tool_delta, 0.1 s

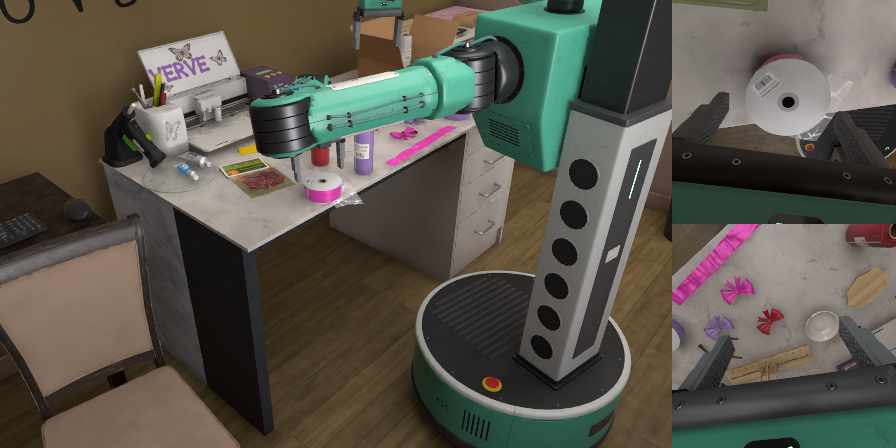R 105 419 1586, -6 100 -1, -92 -6 -38, 110. L -50 645 1268, 5 100 3, 87 -5 49, 110. Camera 1385, -1 54 84, 100 1 0

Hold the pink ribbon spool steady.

R529530512492497528460 L500488483489501476460
